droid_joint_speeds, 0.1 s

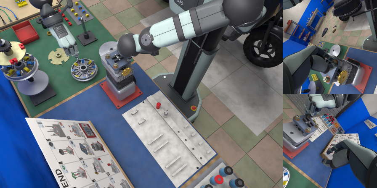R joints 116 12 37 51 2 -68 -85, 613 -80 294, -1 0 -100, 0 100 0, 10, tips 12 23 104, 13 56 105, 6 36 62, -9 34 55. L joints 133 16 32 97 -6 -49 -93, 448 31 260, 0 -1 -100, 38 92 0, 2, tips 13 -30 104, 13 -51 105, 6 -38 53, -8 -35 47. Torso joints 824. Base. Camera 723 452 880, -31 -37 -88, -80 59 4

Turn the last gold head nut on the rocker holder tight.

[0.00, 0.00, 0.00, 0.00, 0.00, 0.00, 0.00, 0.88, 0.000, 0.000, 0.000, 0.000, 0.000, 0.000, 0.000, 0.000, 0.000, 0.000, 0.000, 0.000, -0.28, -0.66, -0.21, -0.90, -0.56, -1.43, -1.16, 1.00, 0.000, 0.000, 0.000, 0.000, 0.000, 0.000, 0.000, 0.000, 0.000, 0.000, 0.000, 0.000, 0.000, 0.000, 0.000, 0.00]
